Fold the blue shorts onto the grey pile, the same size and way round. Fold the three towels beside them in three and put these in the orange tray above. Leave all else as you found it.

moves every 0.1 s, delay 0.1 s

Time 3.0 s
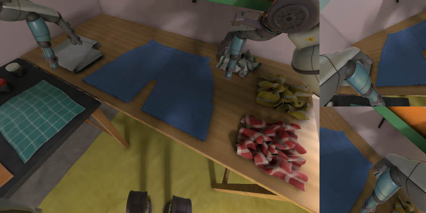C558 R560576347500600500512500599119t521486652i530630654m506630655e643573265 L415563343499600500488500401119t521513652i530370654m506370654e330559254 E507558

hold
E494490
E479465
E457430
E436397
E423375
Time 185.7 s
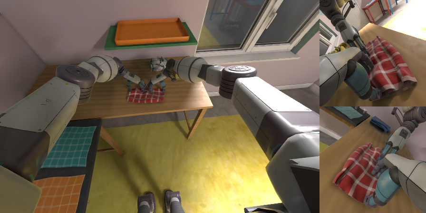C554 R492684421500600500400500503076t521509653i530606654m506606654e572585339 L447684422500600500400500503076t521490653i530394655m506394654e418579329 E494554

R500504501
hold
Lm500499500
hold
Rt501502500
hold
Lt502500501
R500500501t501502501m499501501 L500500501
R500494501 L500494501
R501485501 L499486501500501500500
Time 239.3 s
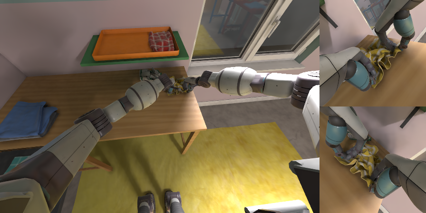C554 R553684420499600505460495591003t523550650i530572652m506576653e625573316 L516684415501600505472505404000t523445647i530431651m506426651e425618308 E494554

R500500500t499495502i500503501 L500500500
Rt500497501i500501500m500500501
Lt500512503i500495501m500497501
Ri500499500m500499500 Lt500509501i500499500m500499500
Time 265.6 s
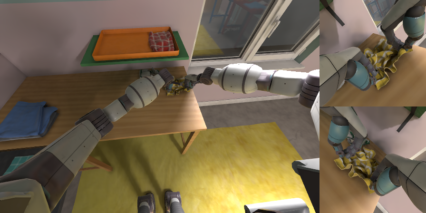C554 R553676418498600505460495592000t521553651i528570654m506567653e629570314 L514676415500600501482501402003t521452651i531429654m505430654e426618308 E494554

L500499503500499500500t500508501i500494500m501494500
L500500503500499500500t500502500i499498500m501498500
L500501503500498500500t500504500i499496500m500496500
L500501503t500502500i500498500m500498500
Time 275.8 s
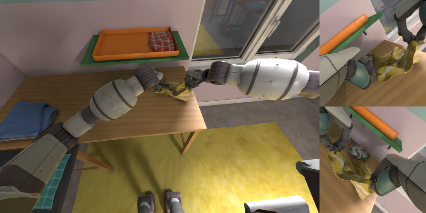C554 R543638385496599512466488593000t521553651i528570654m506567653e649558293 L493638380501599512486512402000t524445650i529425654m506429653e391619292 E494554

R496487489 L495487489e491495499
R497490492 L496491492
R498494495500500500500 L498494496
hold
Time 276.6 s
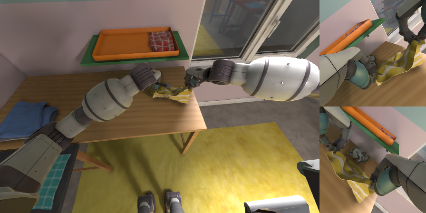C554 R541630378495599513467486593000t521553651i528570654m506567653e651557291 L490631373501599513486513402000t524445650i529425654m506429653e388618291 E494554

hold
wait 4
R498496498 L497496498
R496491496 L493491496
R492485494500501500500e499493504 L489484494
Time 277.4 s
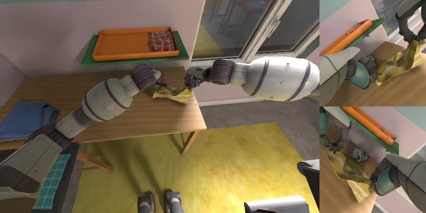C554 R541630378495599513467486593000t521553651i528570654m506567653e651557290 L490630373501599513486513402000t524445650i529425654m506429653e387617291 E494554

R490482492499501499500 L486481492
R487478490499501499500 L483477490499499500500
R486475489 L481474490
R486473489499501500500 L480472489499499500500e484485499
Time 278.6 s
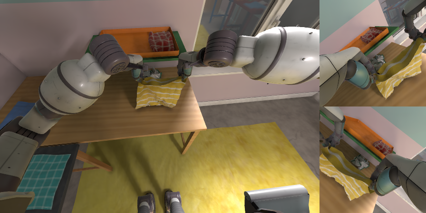C554 R525601367496599511470489595000t521553651i528570654m506567653e645547300 L469601361501599511488511401000t523445650i529425654m506429653e371604289 E494554

R483472491 L480471491499499500500e486482501
R484472492499501500500 L480471492e486481501
R484471492499501500500 L480471492499499500500e487482501
R484471492 L480471492499499500500e488482500
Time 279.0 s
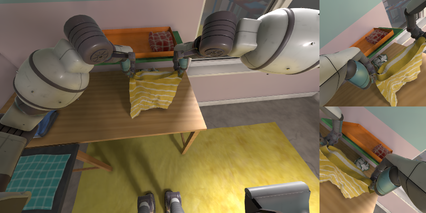C554 R518589363497599510471490595000t521553651i528570654m506567653e641543307 L461589358501599510490510401000t523445650i529425654m506429653e366598289 E494554

R483472492499501499500 L480472492e483474498
R484474493 L482473493499499501500e479467497
R486477494 L483477494e481470496
R489482495500501500500 L487483496499499500500e486478496
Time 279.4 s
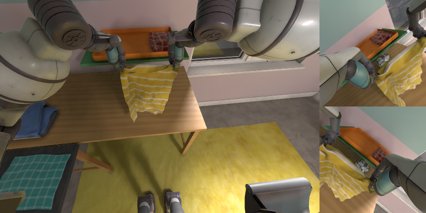C554 R512578360498600509472491596000t521553651i528570654m506567653e635537313 L453578355501600509491509401000t523445650i529425654m506429653e359588288 E494554

R493487497 L491488497e489484497
L496492499e493489499
R499498500
L500500500
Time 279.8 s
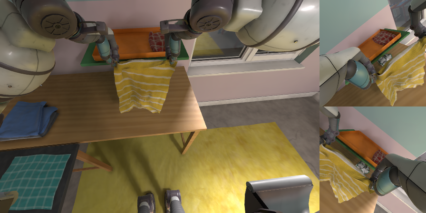C554 R508572359498600509473491596000t521553651i528570654m506567653e631534316 L449572353501600509492509401000t523445650i529425654m506429653e355581287 E494554

hold
hold
hold
hold
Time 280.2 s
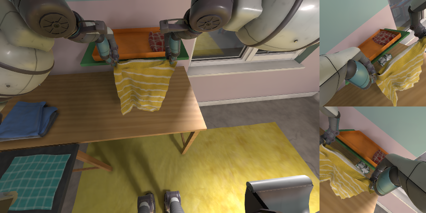C554 R508572359498600509473491596000t521553651i528570654m506567653e631534316 L449572353501600509492509401000t523445650i529425654m506429653e354581287 E494554

B495503500
B486509500
B473517499
B461525499
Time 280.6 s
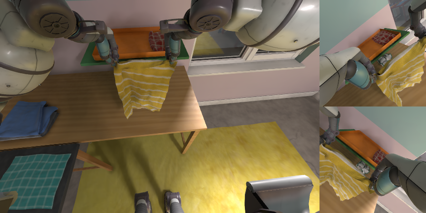C555 R508573359497600508473491596000t521553651i528570654m506567653e630534314 L449573353501600508492508401000t523445650i529425654m506429653e353581285 E494554

B452531498
B446534498
B444536498
B445535499
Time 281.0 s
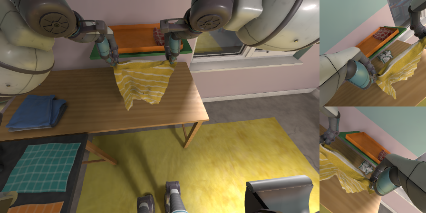C554 R508572359498600509473491596000t521553651i528570654m506567653e631534316 L449572353501600508492509401000t523445650i529425654m506429653e355580287 E494554

B450532499
B458526499
B468520499
B480513499
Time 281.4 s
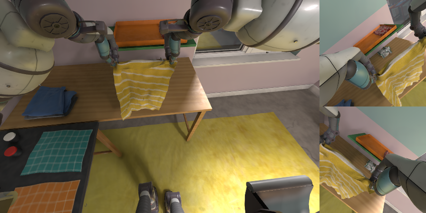C554 R508572359498600509473491596000t521553651i528570654m506567653e632534317 L449572353501600509492509401000t523445650i529425654m506429653e355581288 E494554

hold
hold
hold
hold
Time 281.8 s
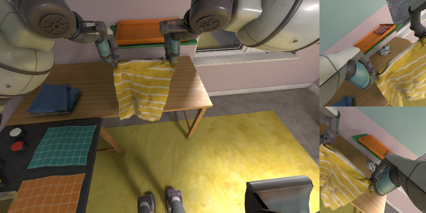C554 R508572359498600509473491596000t521553651i528570654m506567653e632534317 L449572353501600509492509401000t523445650i529425654m506429653e355581288 E494554

hold
hold
hold
hold
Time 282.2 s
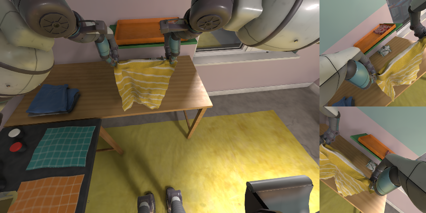C554 R508572359498600509473491596000t521553651i528570654m506567653e631534316 L449572353501600509492509401000t523445650i529425654m506429653e354581287 E494554

hold
hold
hold
hold
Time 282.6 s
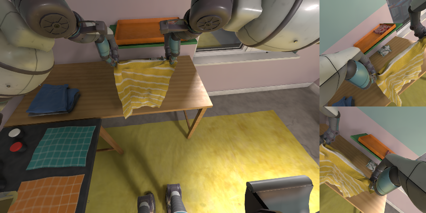C554 R508573359498600509473491596000t521553651i528570654m506567653e631534316 L449573353501600508492508401000t523445650i529425654m506429653e354581286 E494554

hold
hold
hold
hold
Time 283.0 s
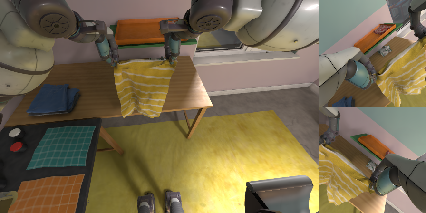C554 R508572359498600509473491596000t521553651i528570654m506567653e631534316 L449572353501600509492509401000t523445650i529425654m506429653e354581287 E494554

hold
hold
hold
hold
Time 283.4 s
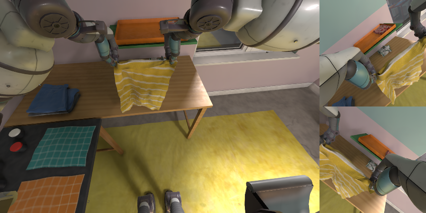C554 R508572359498600509473491596000t521553651i528570654m506567653e631534316 L449572353501600508492509401000t523445650i529425654m506429653e354581287 E494554

hold
hold
hold
hold
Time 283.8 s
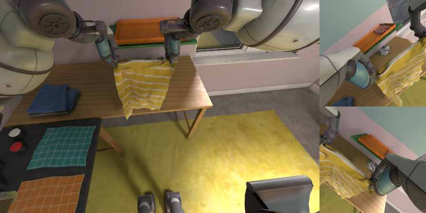C554 R508573359498600509473491596000t521553651i528570654m506567653e631534316 L449572353501600508492509401000t523445650i529425654m506429653e354581287 E494554

hold
hold
hold
hold
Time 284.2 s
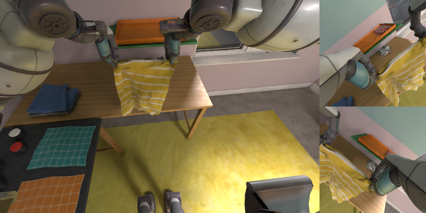C554 R508572359498600509473491596000t521553651i528570654m506567653e631534316 L449572353501600509492509401000t523445650i529425654m506429653e354581287 E494554

hold
hold
hold
hold
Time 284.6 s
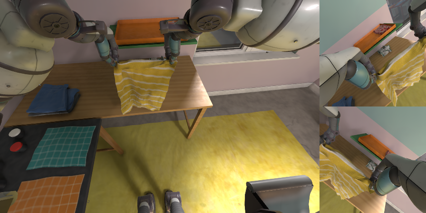C554 R508572359498600509473491596000t521553651i528570654m506567653e631534316 L449572353501600508492509401000t523445650i529425654m506429653e354581287 E494554

hold
hold
hold
hold
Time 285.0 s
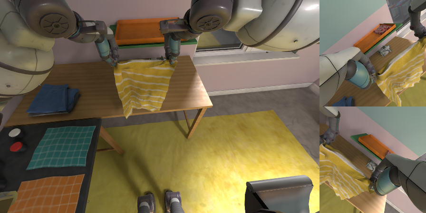C554 R508572359498600509473491596000t521553651i528570654m506567653e631534316 L449572353501600508492509401000t523445650i529425654m506429653e354581287 E494554

hold
hold
hold
hold
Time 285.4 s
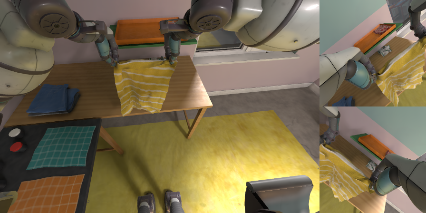C554 R508572359498600509473491596000t521553651i528570654m506567653e631534316 L449572353501600508492509401000t523445650i529425654m506429653e354581287 E494554

hold
hold
hold
hold
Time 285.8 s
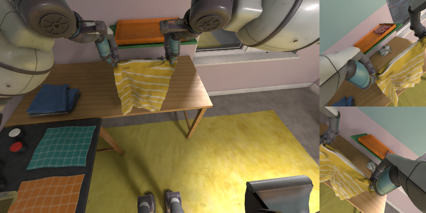C554 R508572359498600509473491596000t521553651i528570654m506567653e631534316 L449572353501600508492509401000t523445650i529425654m506429653e354581287 E494554

hold
hold
hold
hold
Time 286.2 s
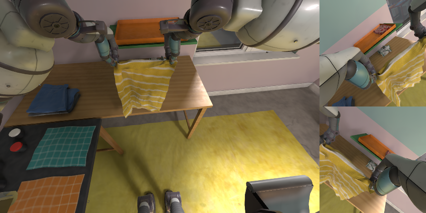C554 R508572359498600509473491596000t521553651i528570654m506567653e631534316 L449572353501600508492509401000t523445650i529425654m506429653e354581287 E494554

hold
hold
hold
hold
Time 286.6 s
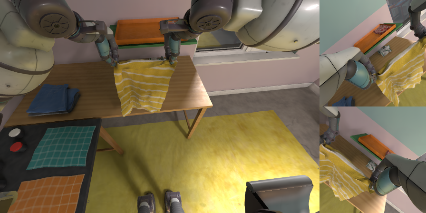C554 R508572359498600509473491596000t521553651i528570654m506567653e631534316 L449572353501600508492509401000t523445650i529425654m506429653e354581287 E494554

hold
hold
hold
hold
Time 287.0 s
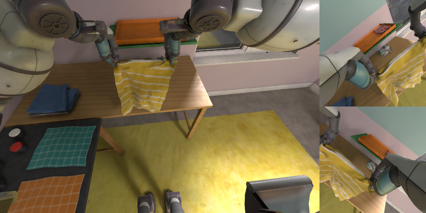C554 R508572359498600509473491596000t521553651i528570654m506567653e631534316 L449572353501600508492509401000t523445650i529425654m506429653e354581287 E494554

hold
hold
hold
hold
